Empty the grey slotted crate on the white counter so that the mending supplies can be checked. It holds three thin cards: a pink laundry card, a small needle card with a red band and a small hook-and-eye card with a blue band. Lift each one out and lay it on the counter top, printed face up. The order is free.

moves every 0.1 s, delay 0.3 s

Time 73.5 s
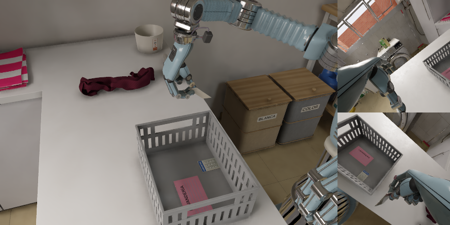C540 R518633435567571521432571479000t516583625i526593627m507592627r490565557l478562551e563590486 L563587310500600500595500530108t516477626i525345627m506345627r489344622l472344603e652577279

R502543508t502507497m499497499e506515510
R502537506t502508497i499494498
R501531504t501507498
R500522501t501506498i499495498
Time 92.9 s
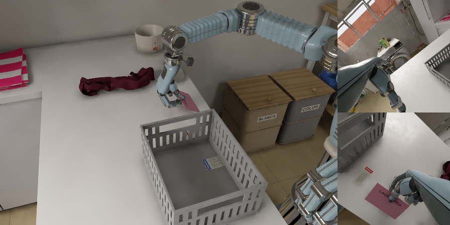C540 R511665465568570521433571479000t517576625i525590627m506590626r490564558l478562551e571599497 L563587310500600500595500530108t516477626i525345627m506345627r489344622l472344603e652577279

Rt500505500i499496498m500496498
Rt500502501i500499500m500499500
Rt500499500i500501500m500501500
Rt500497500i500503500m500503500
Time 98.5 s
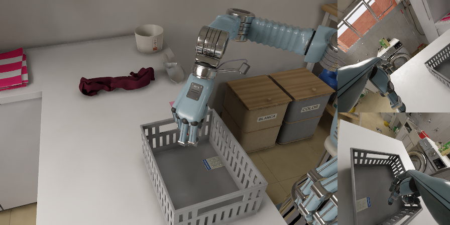C540 R520639395514593535456537418023t517569626i526609627m507609627r491563572l479561563e557596478 L563587309500600500595500530108t516477626i525345627m506345627r489344622l472344603e652577279

R503527502499485501500
R502529500499485500500
R501529500498485500500
R501529500498486500500
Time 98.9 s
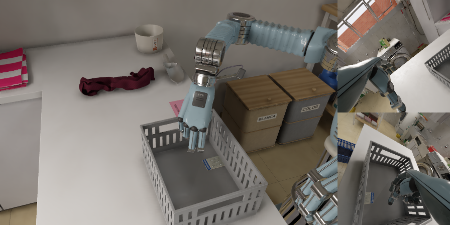C540 R522649397503594534476534409023t517569626i526609627m507609627r491563572l479561563e560603482 L563587309500600500595500530108t516477626i525345627m506345627r489344622l472344603e652577279

R503527501499489500500
R504524501499493500500
R504522501500496500500
R504520502
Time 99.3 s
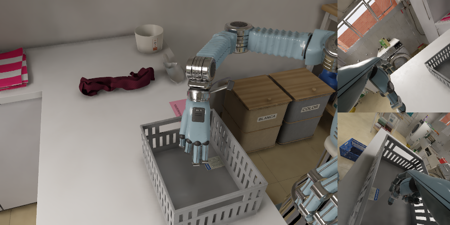C540 R523662397496595532496532405023t517569626i526609627m507609627r491563572l479561563e560611482 L563587310500600500595500530108t516477626i525345627m506345627r489344622l472344603e652577279

R503514501
R503509501e501499503
R504503501e501497504
R506500502
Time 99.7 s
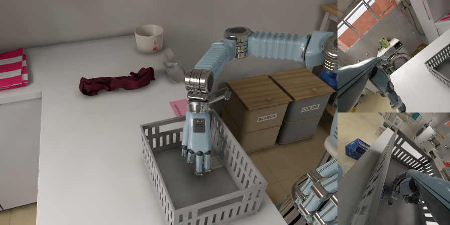C540 R524671397495595532500532405023t517569626i526609627m507609627r491563572l479561563e561615482 L563587310500600500595500530108t516477626i525345627m506345627r489344622l472344603e652577279

R506501503
R505501502
R505501501
R505501501
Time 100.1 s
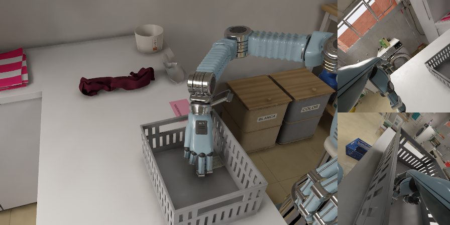C540 R526672398495595531499531405023t517569626i526609627m507609627r491563572l479561563e561614484 L563587310500600500595500530108t516477626i525345627m506345627r489344622l472344603e652577279

hold
hold
R501500501i500502501
hold
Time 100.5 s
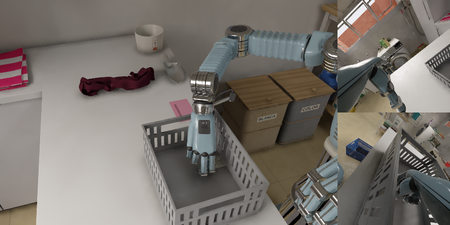C540 R528672398495595531499531405023t517569626i526608627m507609627r491563572l479561563e562614485 L563587310500600500595500530108t516477626i525345627m506345627r489344622l472344603e652577279

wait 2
R500499500
R501496501
R502492501
R502490500
R502491501
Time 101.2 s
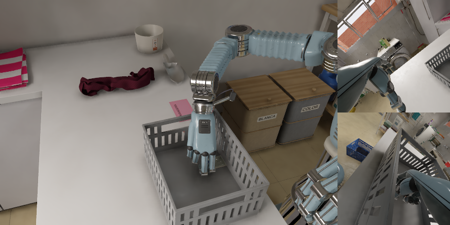C540 R528671398495595532500532405024t517569626i526610628m507609627r491563572l479561563e562613485 L563588310500600500595500530108t516477626i525345627m506345627r489344622l472344603e652577279

R503492501
R504492501
R505491501i500499499
R505492502
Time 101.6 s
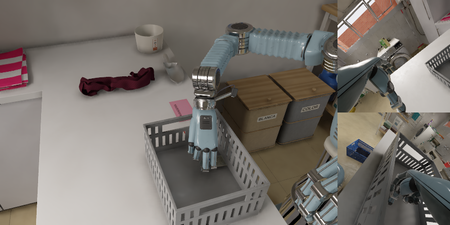C540 R529667399495595531499531405024t517569626i526610628m507609627r491563572l479561563e562611486 L563587310500600500595500530108t516477626i525345627m506345627r489344622l472344603e652577279

R504494502501502500500
R504495501502504500500
R504496501503507500500
R504497500504511500500
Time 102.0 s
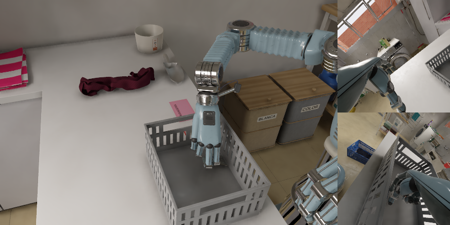C540 R531664399496595532498532405024t517569626i526609627m507609627r491563572l479561563e563610487 L563587310500600500595500530108t516477626i525345627m506345627r489344622l472344603e652577279

R503498500505514499500i500500501
R502499500507515499500
R502499500507516499500
R503498500507516498500
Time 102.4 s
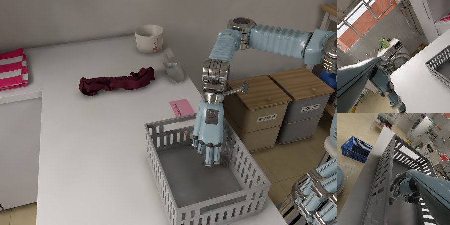C540 R533663400503592539481539410024t517569626i526610627m507609627r491563572l479561563e562607486 L563587310500600500595500530108t516477626i525345627m506345627r489344622l472344603e652577279

R503498500507516497500
R502499500506516497500
R502499500506516497500
R502499500506516497500
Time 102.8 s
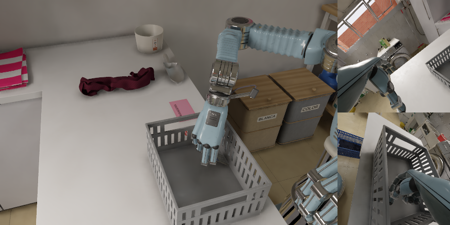C540 R534662400517587546461549422023t517569626i525609628m507609627r491563572l479561563e559605482 L563587310500600500595500530108t516477626i525345627m506345627r489344622l472344603e652577279

R501499500506516496500
R500499501506516495500
R501499501505515495500e495495488
R501499501505515496500
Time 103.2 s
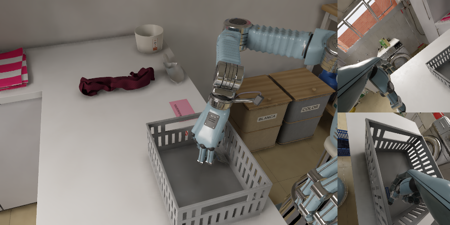C540 R535661400534581547446558439024t517569626i525609628m507609627r491563572l479561563e556605476 L563587310500600500595500530108t516477626i525345627m506345627r489344622l472344603e652577279

R501500501505516495500
R500501501504516494500
R500500501504516495500
R501500502504516494500
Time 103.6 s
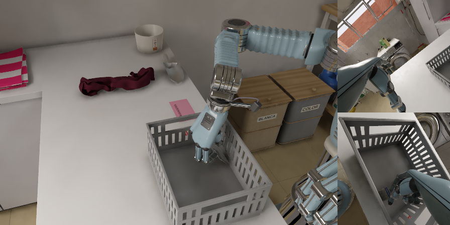C540 R536661401550575544439566456024t517569626i526609628m507609627r491563572l479561563e554603471 L563587310500600500595500530108t516477626i525345627m506345627r489344622l472344603e652577279

R501502501505513491500
R501504501505510491500
R503505502501507497500
R504507503498505505500
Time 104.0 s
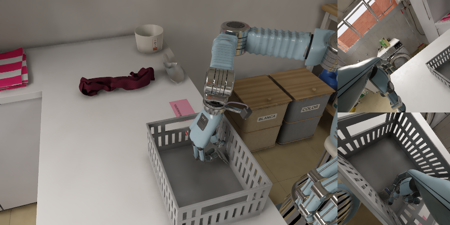C540 R537661401567566535439575475024t517569626i526609628m507609627r491563572l479561563e553604467 L563587310500600500595500530108t516477626i525345627m506345627r489344622l472344603e652577279

R501510503494504509500
R498512501491503510500
R498507500494502506500
hold
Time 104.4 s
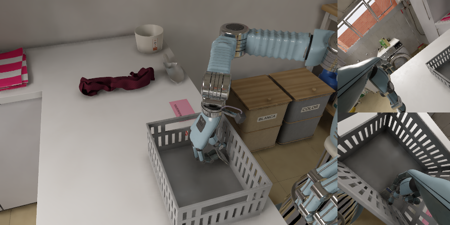C540 R538665401566571525433571478024t517569626i526609628m507609627r491563572l479561563e554606470 L563587310500600500595500530108t516477626i525345627m506345627r489344622l472344603e652577279

hold
hold
Rt499500502i500495499m500495500
Rt500503500
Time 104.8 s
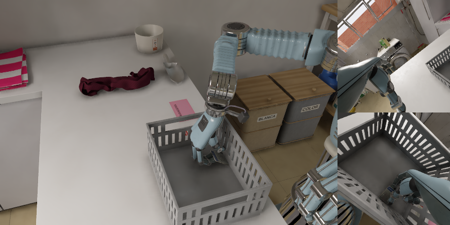C540 R537667401564574522430568477024t517569626i526609628m507609627r491563572l479561563e555607474 L563587309500600500595500530108t516477626i525345627m506345627r489344622l472344603e652577279

Rt500505500i500495500m500495500
Ri500495500m500495500
Ri500495500m500495500
Ri500495500m500495500
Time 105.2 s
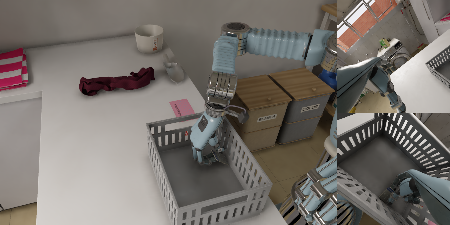C540 R537667401564574522430568477014t517573626i526604627m507603627r491563572l479561563e555607473 L563587310500600500595500530108t516477626i525345627m506345627r489344622l472344603e652577279

Ri500495500m500495500
Rt500505499i500495500m500495500
Ri500495500m500496500
hold
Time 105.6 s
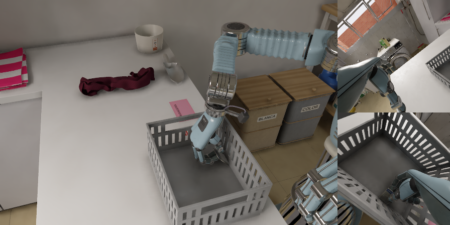C540 R537667401564574522430568477006t517575626i526598627m507597627r491563572l479561563e555607473 L563587310500600500595500530108t516477626i525345627m506345627r489344622l472344603e652577279

Rt500501499i499499499r500500499
Rt500504498i499498499m499497499r500500496l501500497
Rt500507497i499496498m499495498
Ri499496499r500500496l501500496
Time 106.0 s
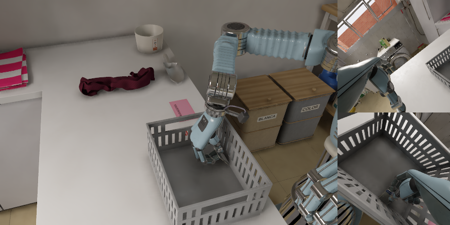C540 R537666401564574522430568477001t517577627i526595627m507595627r491563572l479561563e555607473 L563587310500600500595500530108t516477626i525345627m506345627r489344622l472344603e652577279

Rr500500496l501500497
Rt501506498l501500497
Rr499500496l501500497
R500498500r499500496l500500497
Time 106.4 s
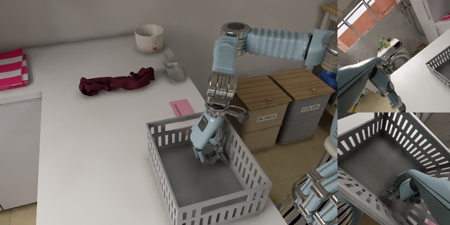C540 R537667401564574522430568477000t516578626i525595627m506594627r491563567l480561558e555607473 L563587310500600500595500530108t516477626i525345627m506345627r489344622l472344603e652577279

R497486499
R494473498r500500496l500500497
R493465498
R494461498r500501497l500501497
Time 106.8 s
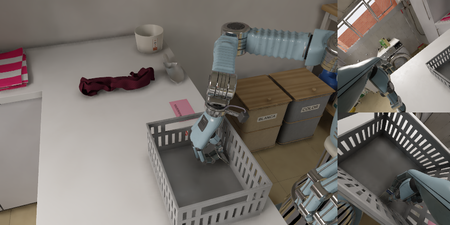C540 R537664401564574522430568476000t516578626i525594627m506594627r491562563l479561554e555606473 L563587310500600500595500530108t516477626i525345627m506345627r489344622l472344603e652577279

R495455499e499476496
R496452499
R495453501500500500500r499502499
R493457504
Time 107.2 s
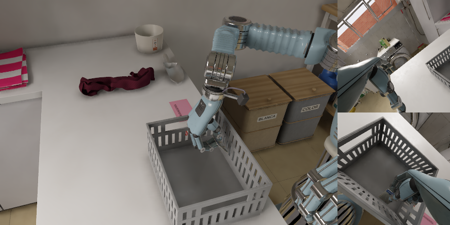C540 R534647400564574521430567476000t516578626i525594627m506594627r491562559l478562551e554597471 L563588310500600500595500530108t516477626i525345627m506345627r489344622l472344603e652577279

R486467511
R478478519500500499500
R471490527501501498500
R466497532501501498500
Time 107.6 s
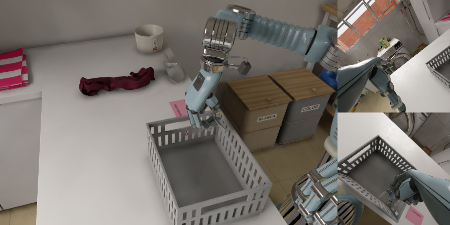C540 R530628402564574521430567476000t516578626i525594627m506594627r490564558l478562551e555589469 L563587309500600500595500530108t516477626i525345627m506345627r489344622l472344603e652577279

R464500535
R464502535501501499500
R467506532
R470513528501500500500
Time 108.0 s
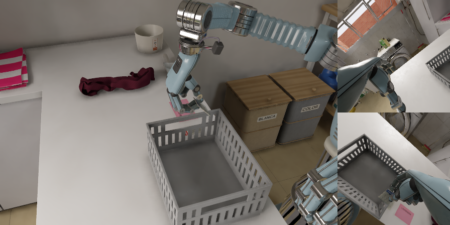C540 R516625415566572521432570477000t516578626i525594627m506594627r490564558l478562551e555588471 L563587310500600500595500530108t516477626i525345627m506345627r489344622l472344603e652577279

R478524522501500500500e499507500
R485535515e499512503
R490544510e500519506
R492549506e500522506
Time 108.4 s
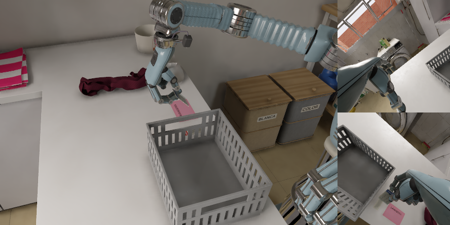C540 R503631428568570521433571478000t516578626i525594627m506594627r490564558l478562551e555590470 L563587310500600500595500530108t516477626i525345627m506345627r489344622l472344603e652577279

R494547505
R496543505
R497537504
R498530502
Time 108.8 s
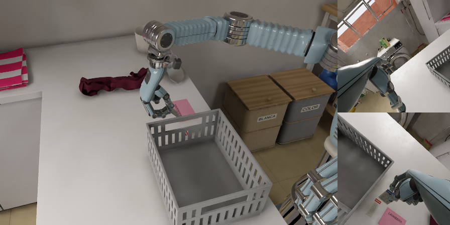C540 R499651431568570521433571479000t516578626i525594627m506594627r490564558l478562551e554599471 L563588310500600500595500530108t516477626i525345627m506345627r489344622l472344603e652577279

R500523501
R501518500
R500510500
hold
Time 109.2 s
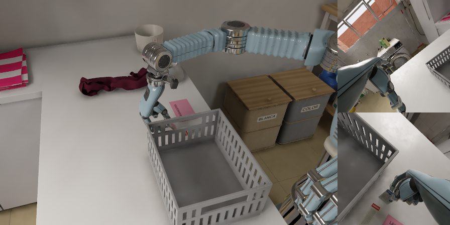C540 R498666432568570521433571479000t516578626i525594627m506594627r490564558l478562551e555606472 L563587310500600500595500530108t516477626i525345627m506345627r489344622l472344603e652577279

hold
hold
hold
Rt500504498i499498499m500497498
Rt500502500i500499500m500499500
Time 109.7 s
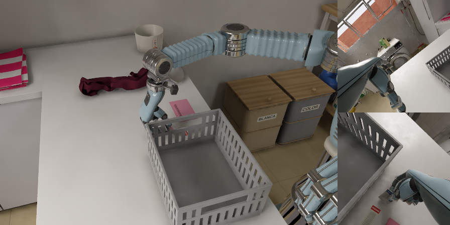C540 R498668432568571521433571479000t516578626i525594627m506594627r490564558l478562551e555607472 L563587310500600500595500530108t516477626i525345627m506345627r489344622l472344603e652577279

Rt500499500i500501500m500501500
Rt500498499i500503500m500503500
Rt500495500i500505500m500505500
Rt500484501i501517500m500515500r500501504l501498504
Ri500517500m500518500r500499505l501499504
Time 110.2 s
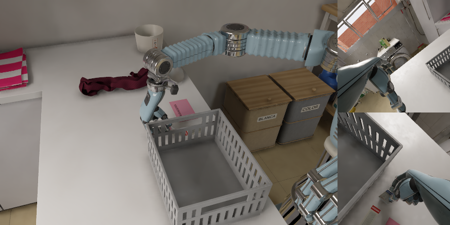C540 R498668432568571521433571479003t516576626i525596627m506596627r490564558l478562551e555607472 L563587310500600500595500530108t516477626i525345627m506345627r489344622l472344603e652577279

Rt500493501i500512500m500513500r500499509l501499507
Rt500501500r500500506
Rt500501500r500501505l501500502
Rt500502498r500500503l501500502
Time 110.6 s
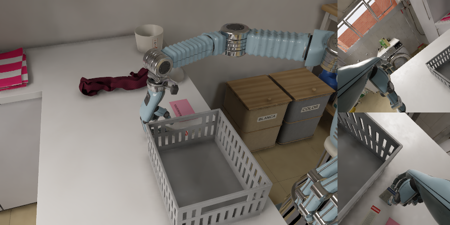C540 R498668432568571521433571479035t516562627i525614627m507614627r490563564l479561556e555607472 L563587310500600500595500530108t516477626i525345627m506345627r489344622l472344603e652577279

Rt501501498r500500503l501500502
Rl501500502
Rr500500502l501500502
Rl501500502
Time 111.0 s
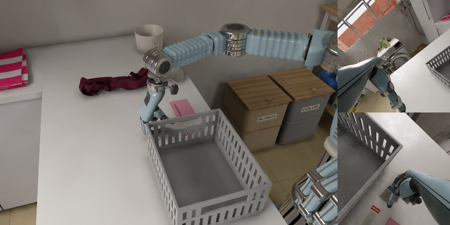C540 R498668432568571521433571479035t516563627i525614627m507615627r491563569l479561560e555607472 L563587310500600500595500530108t516477626i525345627m506345627r489344622l472344603e652577279

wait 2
R500500500
R500501500499500502500
R499502500498500506500
R499502500497500510500
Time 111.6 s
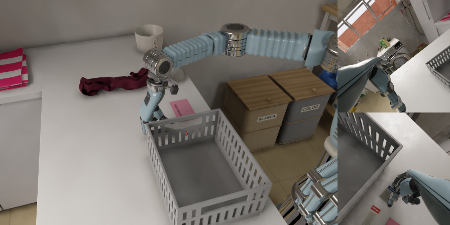C540 R498668432568571521433571479035t517563627i525614627m507615627r491563571l480560563e555607472 L563587310500600500595500530108t516477626i525345627m506345627r489344622l472344603e652577279

R499502500496500512500
R500502500496501512500
R501503500496501512500e514497523
R501503500496500512500
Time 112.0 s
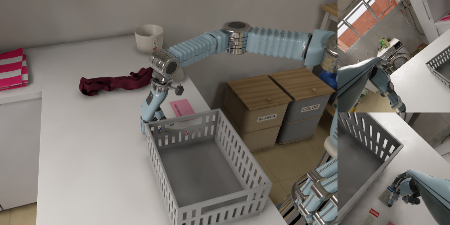C540 R496669432557580518424560476035t517563627i525614627m507615627r491563571l480560563e558607480 L563587310500600500595500530108t516477626i525345627m506345627r489344622l472344603e652577279

R496502499496499511500
R489502496497500509500
R485500495498500506500
R485495495499500503500
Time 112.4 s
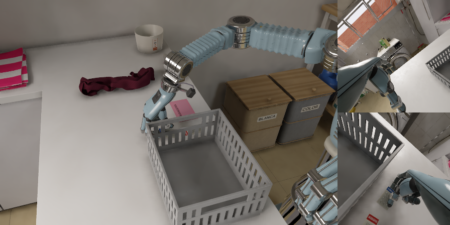C540 R495671432542590513414544473035t517563627i525614627m507615627r491563571l480560563e563607488 L563587310500600500595500530108t516477626i525345627m506345627r489344622l472344603e652577279

R488479496
R493462497
R496453499
R498450500
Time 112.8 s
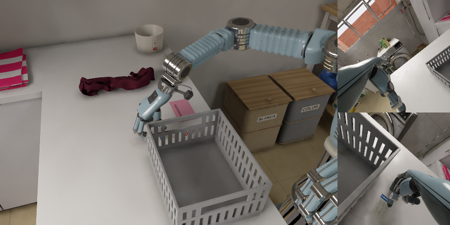C540 R488667429537592511412538472035t517563627i525614627m507615627r491563571l480560563e562607485 L563588310500600500595500530108t516477626i525345627m506345627r489344622l472344603e652577279

R499449500
R501450499
R507456495500500500500e500480497
R515465491e502482500
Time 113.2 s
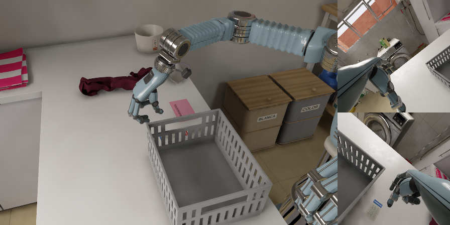C540 R487646429536592511412538472035t517563627i525614627m507615627r491563571l480560563e560599484 L563587310500600500595500530108t516477626i525345627m506345627r489344622l472344603e652577279

R526479484e504489504
R536490477e505493506
R542498474
R544500472
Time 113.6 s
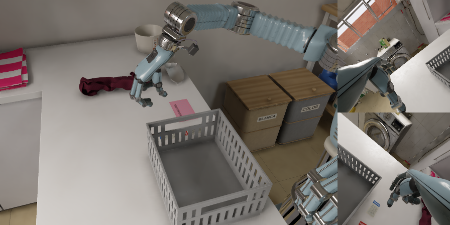C540 R494630425536593511411538473035t517563627i525614627m507615627r491563571l480560563e561591484 L563587310500600500595500530108t516477626i525345627m506345627r489344622l472344603e652578279

R545503472
R544503471
R545502471
R545502471
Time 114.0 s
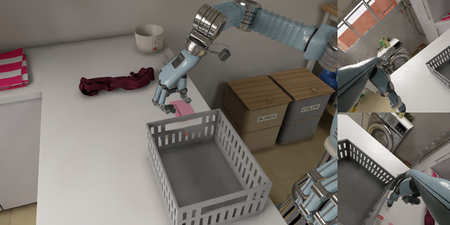C540 R513630413535593511411537473035t517563627i525614627m507615627r491563571l480560563e562590485 L563587310501600500595499530108t516477626i525345627m506345627r489344622l472344603e652577279

R545502471
R545502471
R545502470e488494473
R542502472
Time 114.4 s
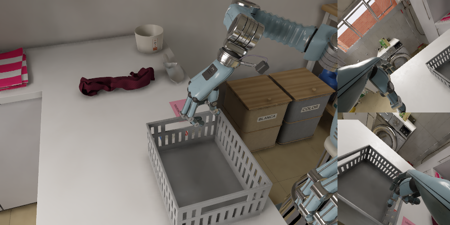C540 R533631400535593511411537473035t517563627i525614627m507615627r491563571l480560563e559590480 L563587310501600500595499530108t516477626i525345627m506345627r489344622l472344603e652577279

R527501483
hold
hold
hold
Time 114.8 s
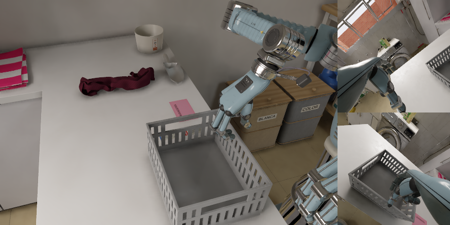C540 R549632389535593511411537473035t517563627i525614627m507615627r491563571l480560563e555588469 L563588309500600500595500530108t516477626i525345627m506345627r489344622l472344603e652577279

R501516500
R501532500499500501500
R499535501
R498530500499500501500
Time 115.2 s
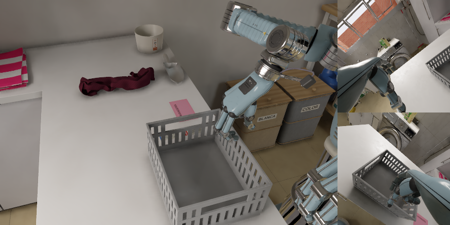C540 R550637389536593511412538473035t517563627i525614627m507615627r491563571l480560563e555589469 L563587309500600500595500530108t516477626i525345627m506345627r489344622l472344603e652577279

R495522499500500502500
R491513498
R485511497500500501500t500502500
R479511495
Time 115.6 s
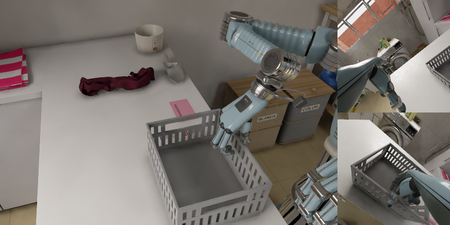C540 R548646389534594510411535472037t516561627i525614627m507615627r491563571l480560563e554596470 L563587310500600500595500530108t516477626i525345627m506345627r489344622l472344603e652577279

R474511494t500505499
R470511493500500501500t500507499
R466510492500501502500t501508499
R464510492500501503500t501507499
